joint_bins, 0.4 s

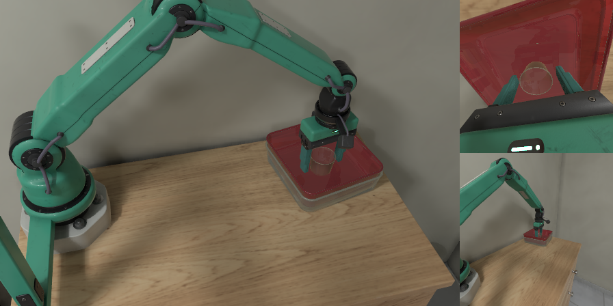R joints 0 45 81 54 -100, 551 3 43, 0 0 -100, -99 -17 0, 76. Camera 193 -632 752, 16 70 -70, 97 -23 0

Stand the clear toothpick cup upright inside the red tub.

128 112 121 151 128 177
